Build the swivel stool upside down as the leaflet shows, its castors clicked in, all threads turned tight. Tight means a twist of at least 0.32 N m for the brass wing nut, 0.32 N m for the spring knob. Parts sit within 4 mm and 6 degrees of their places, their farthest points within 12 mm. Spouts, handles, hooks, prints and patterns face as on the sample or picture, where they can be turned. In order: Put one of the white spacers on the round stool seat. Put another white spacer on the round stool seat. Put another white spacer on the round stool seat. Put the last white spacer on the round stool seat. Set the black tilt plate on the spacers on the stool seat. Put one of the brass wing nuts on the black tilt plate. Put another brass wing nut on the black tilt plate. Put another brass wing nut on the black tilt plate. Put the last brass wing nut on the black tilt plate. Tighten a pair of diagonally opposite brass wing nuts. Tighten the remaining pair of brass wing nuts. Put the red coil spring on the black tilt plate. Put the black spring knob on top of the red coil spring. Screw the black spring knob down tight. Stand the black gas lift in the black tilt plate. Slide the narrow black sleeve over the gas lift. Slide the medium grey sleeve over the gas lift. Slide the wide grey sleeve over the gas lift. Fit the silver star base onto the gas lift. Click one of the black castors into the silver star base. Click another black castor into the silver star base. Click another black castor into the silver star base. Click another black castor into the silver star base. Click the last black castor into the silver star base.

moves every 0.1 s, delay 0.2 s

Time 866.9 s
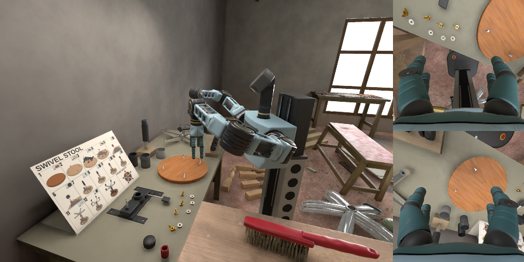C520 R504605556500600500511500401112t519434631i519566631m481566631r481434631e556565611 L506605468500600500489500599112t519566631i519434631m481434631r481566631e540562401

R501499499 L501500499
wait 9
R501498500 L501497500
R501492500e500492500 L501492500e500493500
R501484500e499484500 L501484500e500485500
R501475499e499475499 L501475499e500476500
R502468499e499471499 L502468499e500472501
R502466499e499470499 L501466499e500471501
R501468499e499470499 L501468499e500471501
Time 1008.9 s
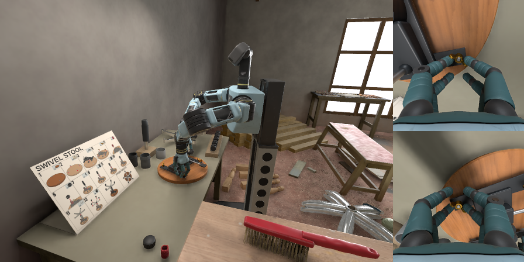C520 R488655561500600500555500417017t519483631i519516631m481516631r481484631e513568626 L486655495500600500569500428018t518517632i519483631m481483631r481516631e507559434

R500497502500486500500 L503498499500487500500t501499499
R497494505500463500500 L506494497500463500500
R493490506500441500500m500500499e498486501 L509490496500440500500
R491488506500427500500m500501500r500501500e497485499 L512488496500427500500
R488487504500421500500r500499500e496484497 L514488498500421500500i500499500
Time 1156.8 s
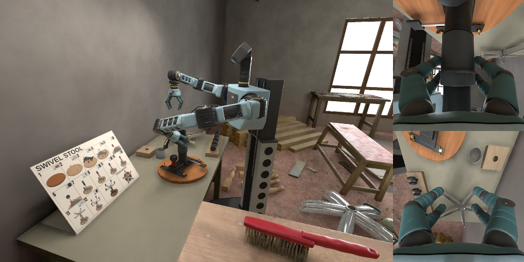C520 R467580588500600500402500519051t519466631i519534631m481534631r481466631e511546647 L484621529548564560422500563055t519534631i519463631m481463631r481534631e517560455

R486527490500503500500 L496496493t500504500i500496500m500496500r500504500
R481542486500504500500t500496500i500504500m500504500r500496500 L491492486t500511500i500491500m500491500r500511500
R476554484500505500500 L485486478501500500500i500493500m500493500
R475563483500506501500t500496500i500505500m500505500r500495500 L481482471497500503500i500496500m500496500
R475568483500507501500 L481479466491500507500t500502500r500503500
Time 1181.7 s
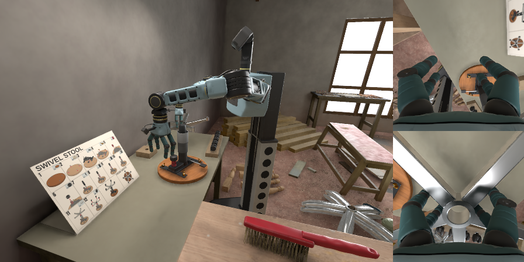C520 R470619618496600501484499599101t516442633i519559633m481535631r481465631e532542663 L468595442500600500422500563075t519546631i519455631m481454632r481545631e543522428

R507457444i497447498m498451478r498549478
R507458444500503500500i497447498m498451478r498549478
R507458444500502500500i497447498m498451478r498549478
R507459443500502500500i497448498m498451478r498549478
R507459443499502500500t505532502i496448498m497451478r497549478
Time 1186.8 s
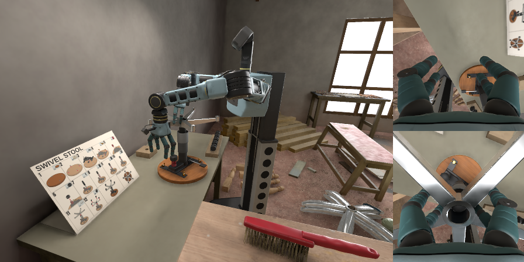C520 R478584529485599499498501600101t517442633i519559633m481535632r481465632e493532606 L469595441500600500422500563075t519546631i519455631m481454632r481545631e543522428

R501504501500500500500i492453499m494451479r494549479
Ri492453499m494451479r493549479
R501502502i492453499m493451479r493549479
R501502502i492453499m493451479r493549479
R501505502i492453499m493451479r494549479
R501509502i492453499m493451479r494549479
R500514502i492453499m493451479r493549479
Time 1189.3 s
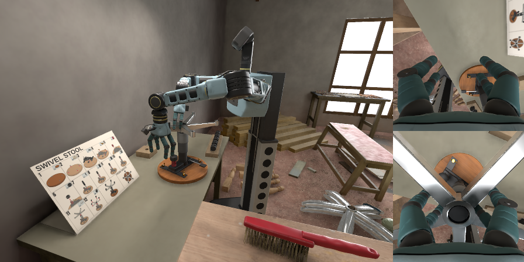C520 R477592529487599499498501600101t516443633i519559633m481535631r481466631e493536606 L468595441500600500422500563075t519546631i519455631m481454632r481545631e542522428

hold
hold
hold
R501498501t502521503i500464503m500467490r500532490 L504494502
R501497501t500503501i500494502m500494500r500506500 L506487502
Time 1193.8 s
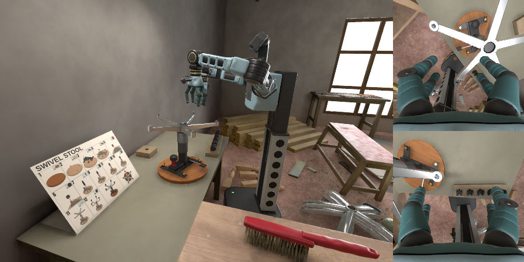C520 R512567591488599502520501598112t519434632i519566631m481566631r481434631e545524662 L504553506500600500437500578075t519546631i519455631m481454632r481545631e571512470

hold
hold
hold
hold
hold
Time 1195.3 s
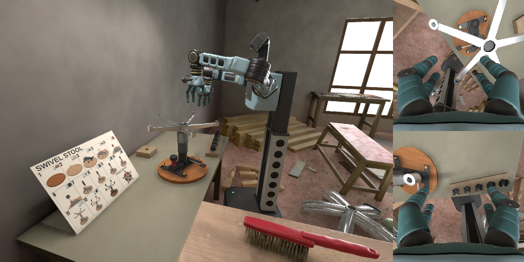C520 R520575604489599501542504590104t519440631i519560632m481560632r481441632e550529676 L505553507500600500438500578075t519546631i519455631m481454632r481545631e571512470

R531550553498532497500t500505500i500496500m500496500r500504500
R531551552498532497500t500504500i500496500m500496500r500504500
R530551552498532497500t500504500i500496500m500491500r500504500
R530552551498532497500t500505500i500496500m500496500r500504500
R530552551499531497500i500491500m500492500r500510500
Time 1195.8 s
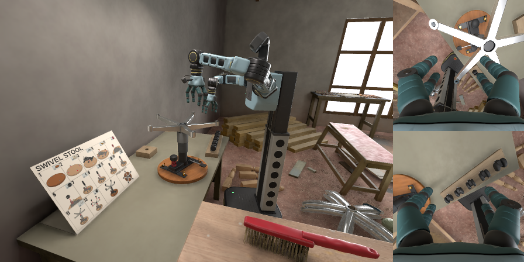C520 R532595625492600501577506564091t519447631i519554631m481555632r481446631e565539695 L505553507500600500438500578075t519546631i519455631m481454632r481545631e571512470

R530553550499531497500t500505500i500496500m500496500r500504500
R529553550499531497500t500505500i500491500m500491500r500509500
R529553549499532497500t500505500i500496500m500496500r500504500
R528553548500531498500t500505500i500496500m500496500r500504500
R526549544500529498500t500505500i500496500m500496500r500504500
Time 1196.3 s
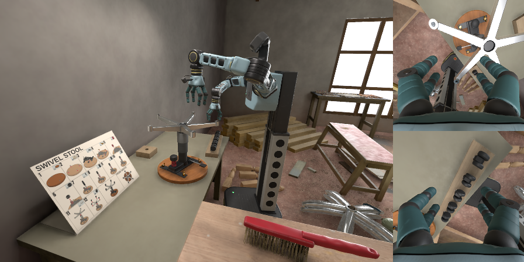C520 R543616645496600500597503525077t519454631i519546631m481546632r481454631e585544708 L505553507500600500438500578075t519546631i519455631m481454632r481545631e571512470

R523543539500525498500t500505500i500496500r500504500
R517533530500520499500t500505500i500496500m500496500r500504500
R513523521500514499500i500496500m500496500r500504500
R507515511t500508499i500487499m500487499r500513499
R504511503t500501500i500498500m500498500r500502500
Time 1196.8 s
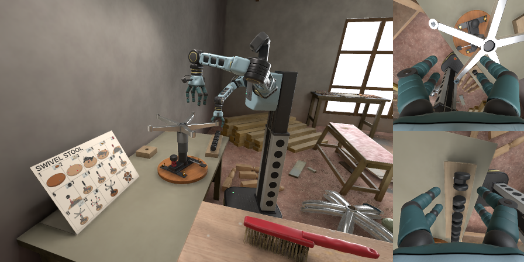C520 R553635661500600500599500487063t519461631i519540631m481540632r481460631e599545711 L505552507500600500438500578075t519546631i519455631m481454632r481545631e571512470

R501508499t500499500
R500506497m500504500r500496500
Ri500502500
R501502499
hold
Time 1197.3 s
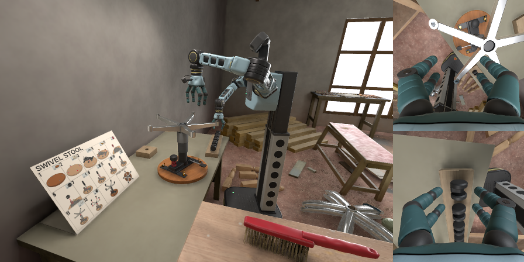C520 R554640664500600500598500480056t519464631i519536631m481536631r481464631e599546711 L505553507500600500438500578075t519546631i519455631m481454632r481545631e571512470

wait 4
R500500499
hold
R500500499
hold
hold
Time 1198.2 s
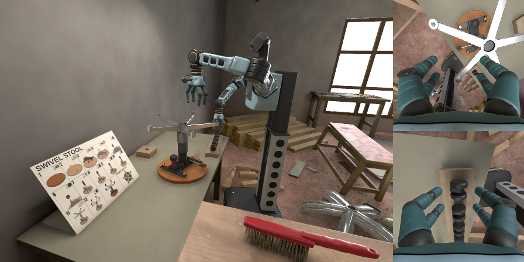C520 R554641663500600500598500480057t519464631i519537631m481537631r481463631e599546711 L505553507500600500438500578075t519546631i519455631m481454632r481545631e571512470

R501505499500501500500
R501511499500502500500
R501519499500503500500e488506496
R501524499
R501525499
R502522499t500505500i500495500m500495500r500505500
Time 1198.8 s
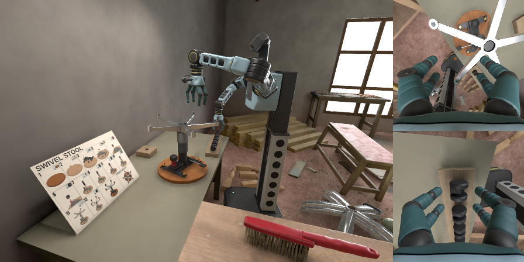C520 R554644663501600500598499478057t519464631i519537631m481537631r481463631e597547711 L505552507500600500438500578075t519546631i519455631m481454632r481545631e571512470

R501516500
R501511500t500505500i500495500m500495500r500505500
R501507500t500505500i500495500m500495500r500505500
Rt500505500i500495500m500495500r500505500
Rt500505500i500495500m500495500r500505500
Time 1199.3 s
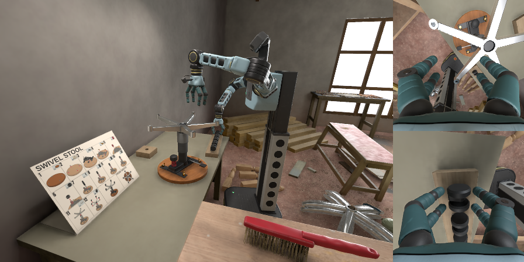C520 R554652663500600500597500477048t519468631i519533631m481533631r481467631e593550709 L505553507500600500438500578075t519546631i519455631m481454632r481545631e571512470

Rt500505500i500494500m500494500r500505500
Rt500499500i500499500m500499500r500505500
Rt500512496i500481494m500481494r500519494
Rt500525491i500463484m500463484r500536484
Rt500534484i500451471m500452471r500547472
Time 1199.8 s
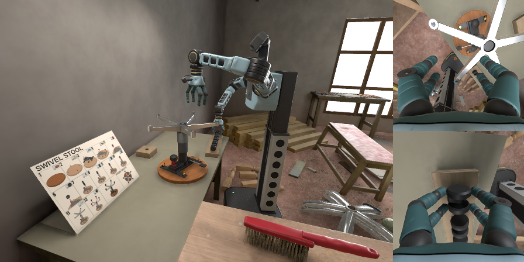C520 R554653663500600500597500477041t519472631i519529632m481529632r481472632e593551709 L505553507500600500438500578075t519546631i519455631m481454632r481545631e571512470

R501497500
R501494500t499527489i500458479m500460479r500539480
R501490501t499522492i500464484m500465485r500533485
R501487501
R501486500
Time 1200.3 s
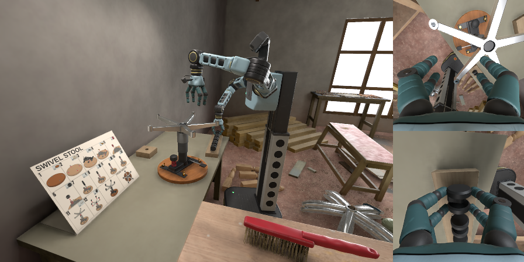C520 R554653662500600500597500477037t519475630i519527631m481526631r481475631e593551709 L505553507500600500438500578075t519546631i519455631m481454632r481545631e571512470

R501485500
R500484499501499500500
R498483497501497500500
R496481492500494500500
R493477487500492500500t500524491i500461482m500463483r500535483
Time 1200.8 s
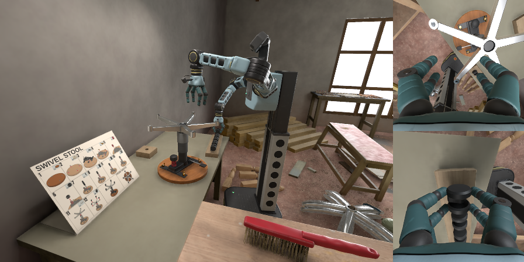C520 R554647663500600500597500477037t519475630i519527631m481526631r481475631e596548710 L505553507500600500438500578075t519546631i519455631m481454632r481545631e571512470

R488472480500489500500t500527489i500457478m500459479r500539480
R483465473501485500500t499530486i500454473m500455474r500543475
R478458465501481500500t499531485i500452471m500454472r500545473
R474451459501478500500e462496487
R471447455500475500500t499531486
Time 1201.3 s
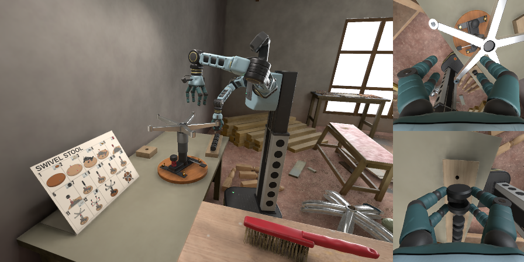C520 R551638657500600501599500489037t519475630i519527631m481526631r481475631e593547710 L505552507500600500438500578075t519546631i519455631m481454632r481545631e571512470

R470446453500474499500
R469445451500474499500
R469445450501474499500
R469445450501474499500
R469445450500474500500
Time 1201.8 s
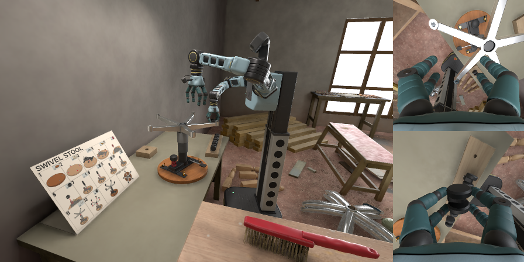C520 R539618640500600502598499522036t519475630i519527631m481526631r481476631e577545703 L505553507500600500438500578075t519546631i519455631m481454632r481545631e571512470

R469446451500474500500
R469446450500474500500
R469446450500474499500
R469446450500474499500
R469447450500474499500
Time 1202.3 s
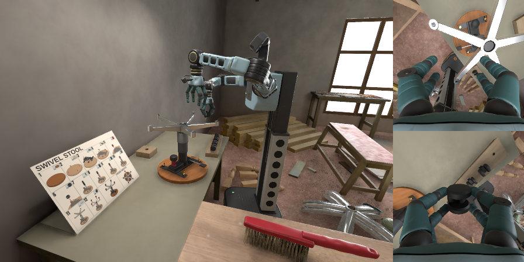C520 R525596620501600503584498555036t519475630i519527631m481526631r481476631e558539688 L505553507500600500438500578075t519546631i519455631m481454632r481545631e571512470

R469447450500475500500
R469447450500474500500
R469448450500474500500
R470450451500475499500
R472456455500478499500
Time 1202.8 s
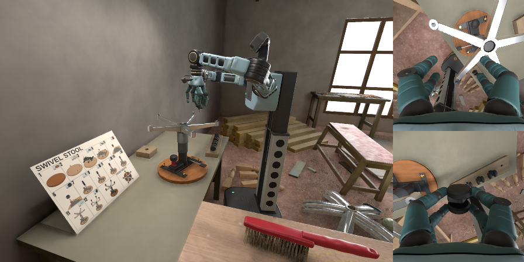C520 R512575600502600504559495581036t519475630i519527631m481526631r481476631e545530666 L505553507500600500438500578075t519546631i519455631m481454632r481545631e571512470

R477465463499482500500
R483476473499487501500
R490488484499492501500
R496498493500496501500
R501503498
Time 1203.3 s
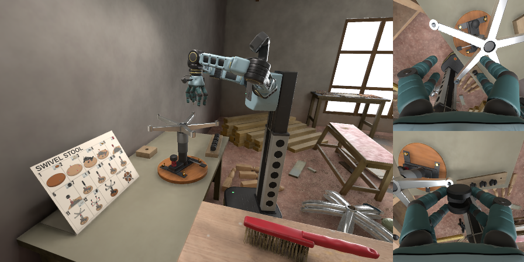C520 R501558583503600505533495594036t519475630i519527631m481526631r481476631e543521642 L505553506500600500438500578075t519546631i519455631m481454632r481545631e571512470

R503505501
R503504501
hold
R502501501
hold
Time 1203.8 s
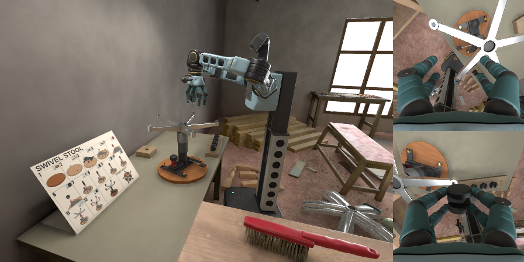C520 R500559581502600505529495595036t519475630i519527631m481526631r481476631e543521639 L505553507500600500438500578075t519546631i519455631m481454632r481545631e571512470

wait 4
R502500502
hold
hold
R502499502
hold
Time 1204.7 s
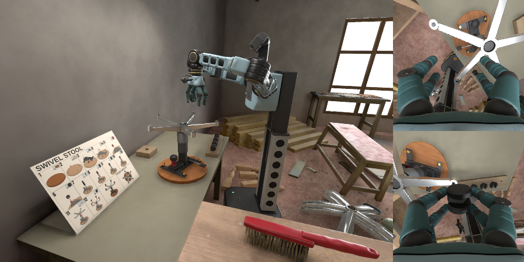C520 R500559581502600505529495595036t519475630i519527631m481526631r481476631e543521639 L505553507500600500438500578075t519546631i519455631m481454632r481545631e571512470

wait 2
R503505501
R503512501500499500500
R504520500
R504524500499499500500
R504525501
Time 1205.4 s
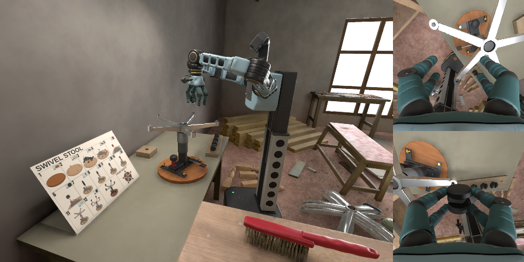C520 R501562581502600505529495596036t519475630i519527631m481526631r481476631e543522640 L505553507500600500438500578075t519546631i519455631m481454632r481545631e571512470

R504523501
R503519501
R503516501t499525490i501458477m501460479r501538480
R502514501t499521493i501463482m501465484r501532485
R502513501i501463482m501465484r501533485
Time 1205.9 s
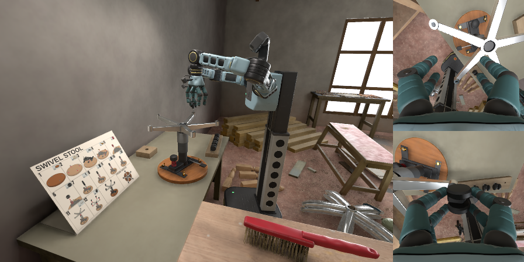C520 R502571581502600505529495596036t519475630i519527631m481526631r481476631e542527642 L505553507500600500438500578075t519546631i519455631m481454632r481545631e571512470

R501510501i501463483m501465484r501533485
hold
hold
hold
hold
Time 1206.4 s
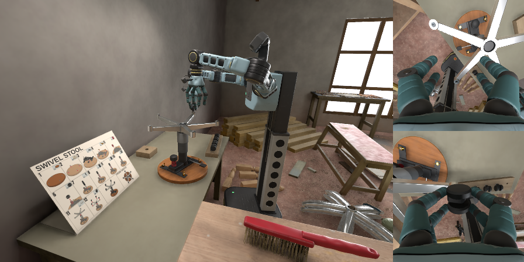C520 R502575581502600504528495596037t519475630i519527631m481526631r481475631e542529643 L505553507500600500438500578075t519546631i519455631m481454632r481545631e571512470

R502503502
R502507503
R502511503
R501513503500499499500
R501515503t499523492i501461481m501463482r501535483
R501516503t499527490i501457477m501459479r501539480
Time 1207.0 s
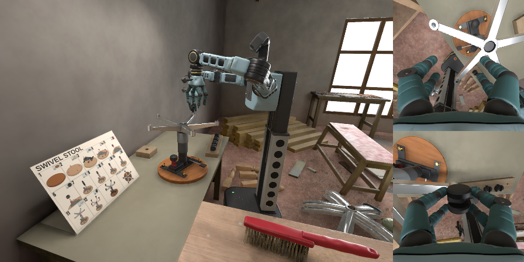C520 R502577581502600504529495596037t519475630i519527631m481526631r481475631e542530643 L505553507500600500438500578075t519546631i519455631m481454632r481545631e571512470

R501516502500500500500t499529487i501454472m501455474r501543475
R501517500t500530487i501451470m501453472r501544474
R500515499t500530486i500452472r500543474
hold
hold
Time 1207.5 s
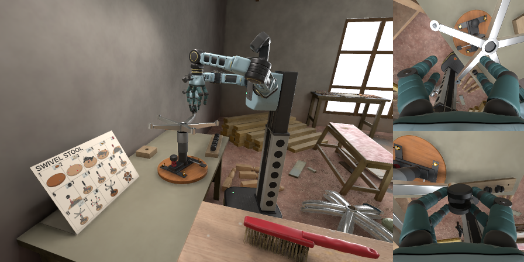C520 R502581583501600504528496596036t519477629i519529631m481526631r481480629e542532645 L505552507499600500438500578075t519546631i519455631m481454632r481545631e571512470

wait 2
R498507498
R498503497t499527488r500538477
R498498496
R499494496
R500489496
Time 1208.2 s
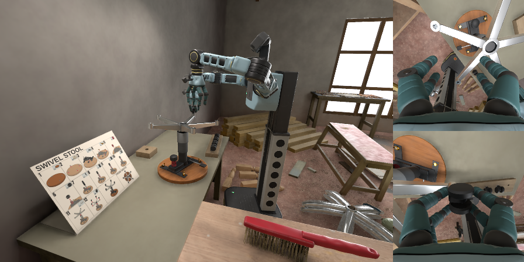C520 R502581583501600504528496596036t520478628i519530631m481526631r481481628e542532645 L505552507500600500438500578075t519546631i519455631m481454632r481545631e570512470

R501486496
R501484497
R502485498
Rt499527489i500455477m500459478r500536479
Rt499530486i500452473m500457474r500541474
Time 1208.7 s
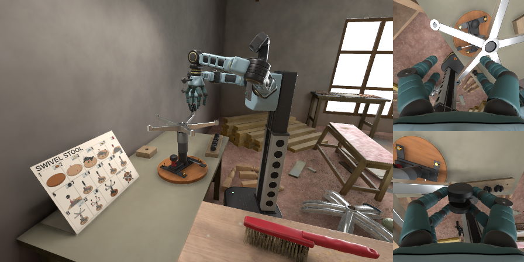C520 R501577581502600505528495596036t520477629i519529631m481525631r481480629e542530643 L504553506500600500437500578075t519546631i519455631m481454632r481545631e571512470

Ri500453474
Rm500457475
Rr500541473
hold
R502499502498500501500 L503500504500502500500
R503503502497500502500 L505501510500505500500
R503505502497500503500t499517494i500473491m500476491r500523490 L510503521500512500500t500497500i500503500m500502500r500497500
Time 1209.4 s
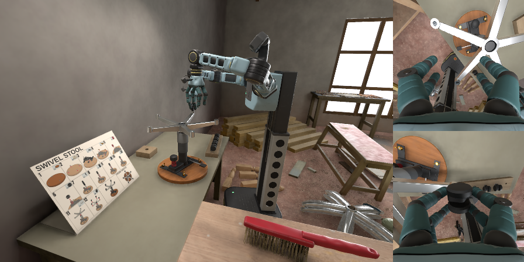C520 R501575580502600506528494596036t520476629i519528631m481524630r481479630e542529642 L505553506500600500438500578075t519546631i519455631m481454632r481545631e571512470

R503504502t500499500i500499500m500499500r500499500 L515506534500520500500t500494500i500509500m500508500r500491500
R502498502t500498500i500502500m500502500r500498500 L520513547500528500500t500498500i500503500m500501500r500498500
R502491501498500501500t500497500i500504500m500504500r500497500 L524522557500536500500t500501500i500499500m500500499r500501500
R502481501t500491500i500509500m500511500r500488500 L527530562500541500500t500501500i500497500m500499499r500502500e485496511
R502471501t499489501i500509500m500511500r500487501 L528537564501543500500
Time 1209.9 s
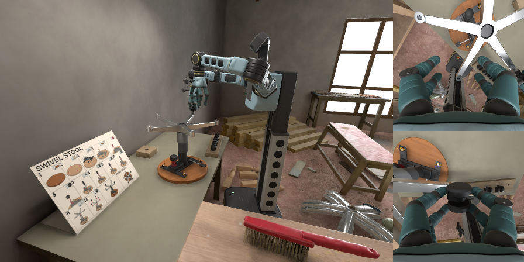C520 R502576581500600503528497596042t520473630i519530631m481526631r481476630e542530644 L509555517500600499457500590066t519542631i519460631m481458632r481541631e570512471

R497463506t499493501i500504500m500508500r500490501 L527543562501544500500t500499500i500501500m500501500
R488458514499500500500 L526548559501544499500i500501500
R479457522r500498500 L525552557501545499500t500497500i500503500m500504500r500497500
R473459529498500500500 L524555555501545499500t500494500i500509500m500510500r500491500e466506529
R474466529r500499500 L523558553501545500500t500498500i500502500m500503500r500498500e465509532
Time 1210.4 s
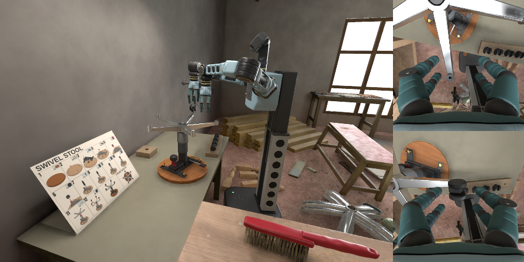C520 R500564583500600502528498596058t519463631i519537631m481536631r481464631e542525644 L519571541499600499515501599068t519542631i519458631m481458631r481542631e562511477

R479477524498500500500 L522560550501545500500i500499500m500499500e464513536
R487487516 L521562548502545500500t500501500i500498500m500497500r500502500e464519539
L521563546502545499500
R498497504 L520565545502545499500t500499500i500501500m500501500r500499500
L520566543501545500500m500501500
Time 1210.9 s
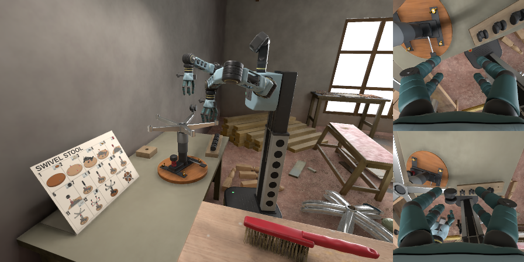C520 R491553592500600499528500596058t519463631i519537631m481537631r481464631e544519644 L528595561500600499569501572062t519539631i519461631m481461631r481539631e548514490

L519567542501545500500t500497500i500504500m500504500r500496500
L518568541501545501500t500494499i500509499m500509499r500491499
L517565538502543500500t500498500i500503500m500503500r500497500e484537550
L515560534502539500500t500501500i500499500m500498500r500501500e489535547
R502500500 L512550527502533501500e494530539
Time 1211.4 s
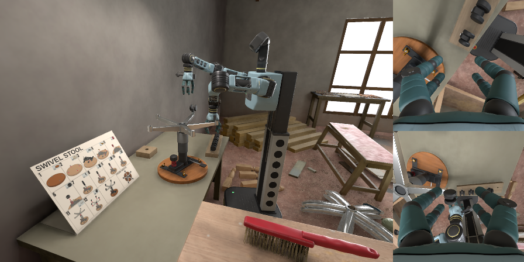C520 R490553593500600500528500596058t519463631i519537631m481537631r481464631e544519644 L535621578501600499598500519053t519535631i519466631m481466631r481534631e536527510

Re500500498 L509537519501524501500e497525527
L506525511501516501500m500499500
L503515505i500499500r500501500
L502511500
L500508498
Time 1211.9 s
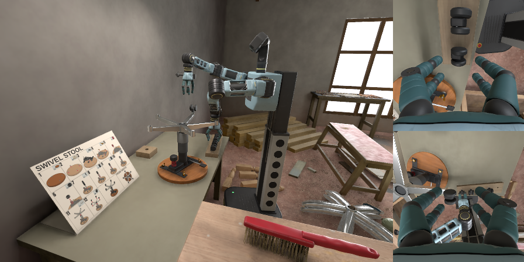C520 R490553593500600500528500596058t519463631i519537631m481537631r481464631e544519644 L539638587501600500598499482057t519537631i519464631m481463631r481536631e534538524

L500505498
L500503498
hold
hold
L501500500
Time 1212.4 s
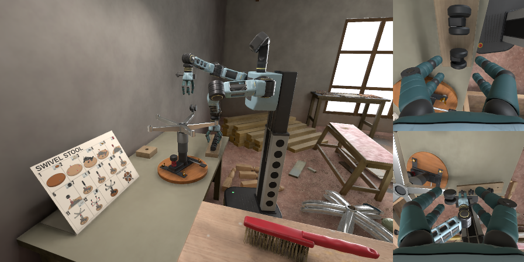C520 R490553593500600500528500596058t519463631i519537631m481537631r481464631e544518644 L539641586500600500598500480057t519537631i519463631m481463631r481537631e534540525

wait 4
R501499499 L501500499
hold
hold
hold
R502500500
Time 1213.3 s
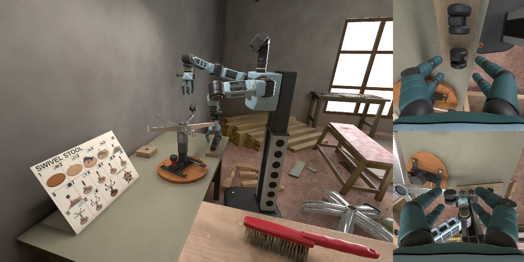C520 R490553592500600500528501596058t519463631i519537631m481537631r481464631e544518644 L539641586500600500598500480057t519537631i519463631m481463631r481537631e534540524

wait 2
L501505500
L501511500
L501520500
L501525500
L501525500
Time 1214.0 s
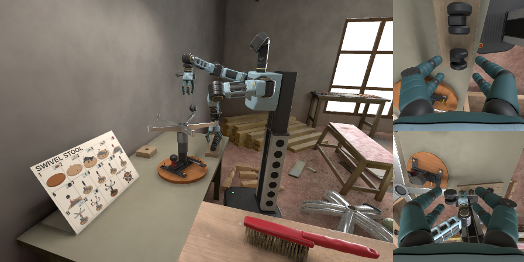C520 R490553592500600500528500596058t519463631i519537631m481537631r481464631e544518644 L539643586500600500598500480057t519537631i519463631m481463631r481537631e534541525

L502522500t500495500i500505500m500505500r500495500
L501516500
L501511500t500495500i500505500m500505500r500495500
L501507500t500495500i500505500m500505500r500495500
Lt500495500i500505500m500505500r500495500
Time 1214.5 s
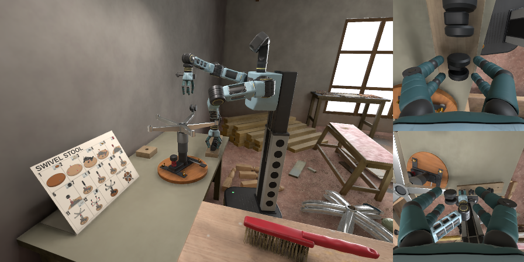C520 R490553592500600500528500596058t519463631i519537631m481537631r481464631e544518644 L539652586500600500598500480050t519533631i519467631m481467631r481533631e535547527

L501501500t500495500i500505500m500505500r500495500
Lt500495500i500505500m500505500r500495500
Lt500499500i500502500m500501500r500498500
Lt500488497i500521494m500520495r500479494
Lt500475490i500539482m500538483r500462482
Lt500467485i500548471m500548472r500453472
L501497500
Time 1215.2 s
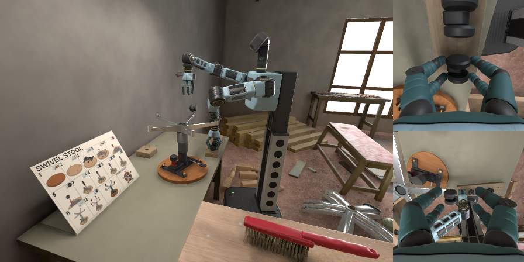C520 R490553592500600500528501596058t519463631i519537631m481537631r481464631e544518644 L539653586500600500598500480039t519527631i519472631m481472631r481527631e535549527

L501493500t500469486
L501489500
L501487500
L501485500
L500484500
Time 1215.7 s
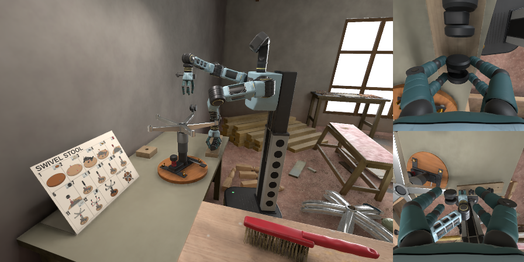C520 R490553592500600500528501596058t519463631i519537631m481537631r481464631e544518644 L539652586500600500598500480036t519525630i519473631m481473631r481526631e535548527

L501482500500498500500
L501480499500496500500
L500474497500494500500
L499468495499492500500
L497457490499489500500
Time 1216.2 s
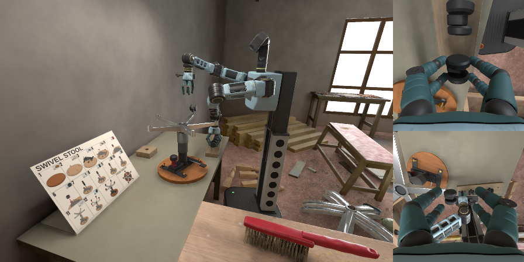C520 R490553592500600500528501596058t519463631i519537631m481537631r481464631e544518644 L539645586500600501598500482036t519525630i519473631m481473631r481526631e534544525

L496446485500485500500
L493436478500482500500e507459463
L492430472500479500500e512455458
L490427467500478499500
L489426463499477499500
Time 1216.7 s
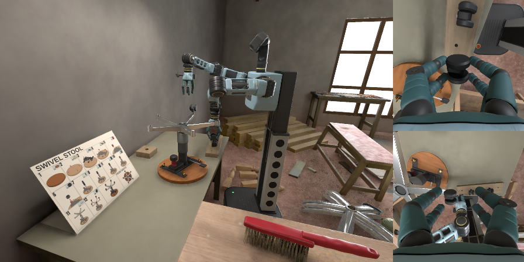C520 R490553592500600499528501596058t519463631i519537631m481537631r481464631e544518644 L537628581500600501600500498036t519525630i519473631m481473631r481526631e535533516

L487427460499477499500
L486429457499477499500
L485432453499477500500
L484434450499478500500
L483437447499477500500e540486458
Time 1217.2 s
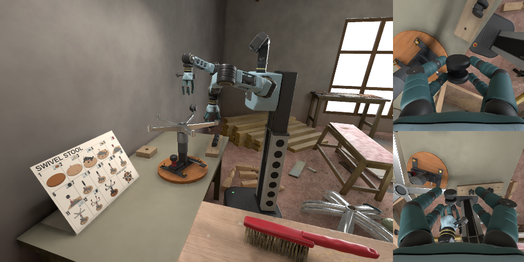C520 R490553592500600500528501596058t519463631i519537631m481537631r481464631e544518644 L532599567500600501596500528036t519525630i519473631m481473631r481526631e544517496

L482440444500477499500e540491462
L481443441500477499500e539496466
L480447438499477499500e536501470
L479451435499477499500e532504475
L478457432499477499500e528506479
